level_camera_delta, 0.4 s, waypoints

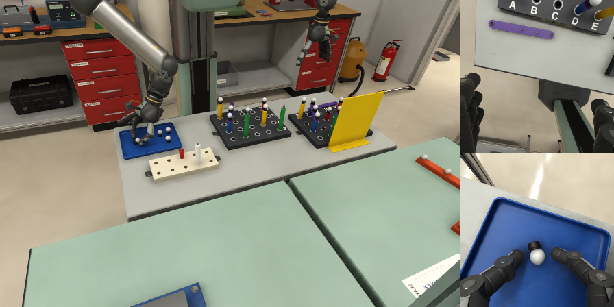R -315 667 845, -41 85 -34, -70 -5 72, 31, tips 0 -25 145, 23 102 129, 0 24 147, -23 102 129. L 377 487 1210, 0 100 0, -87 0 -50, 126, tips 0 76 145, 23 -74 147, 0 -74 147, -23 -74 147. Base. Camera 1540, 3 65 76, 100 -4 0

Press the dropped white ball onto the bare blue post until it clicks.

R500502500500500500491t500504501i500500501m500494500r500500500 L500500500 B500500500
